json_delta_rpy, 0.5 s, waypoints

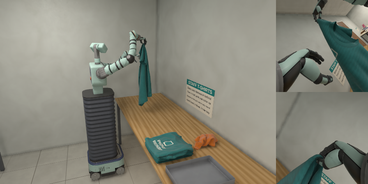R 519 -90 822, 37 32 -87, 90 13 42, 0, tips 15 36 103, 17 47 105, 3 44 103. L 504 105 620, 38 -54 -75, -53 54 -65, 49, tips 12 -9 104, 18 -70 105, 3 -70 105. Base. Camera -184 -2130 960, 28 91 -31, 95 -30 -1

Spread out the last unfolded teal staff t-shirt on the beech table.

{"right": {"position": {"x": -0.3, "y": 1.0, "z": 0.9}, "thumb": {"thumb_x": 0.5, "thumb_y": 14.7, "thumb_z": -7.2}, "index": {"index_x": -0.9, "index_y": -14.4, "index_z": -6.3}, "middle": {"middle_x": 0.7, "middle_y": -3.1, "middle_z": -1.2}}, "left": {"position": {"x": -17.7, "y": 46.6, "z": -27.5}, "rotation": {"roll": -2.1, "pitch": 13.0, "yaw": 0.3}, "grip": 0.65, "thumb": {"thumb_x": 0.0, "thumb_y": 2.0, "thumb_z": 0.0}, "index": {"index_x": 0.0, "index_y": -1.7, "index_z": 0.0}, "middle": {"middle_x": 0.0, "middle_y": -1.2, "middle_z": 0.0}}, "base": {"forward": 0.0, "left": 0.2, "turn_left": 0.0}}
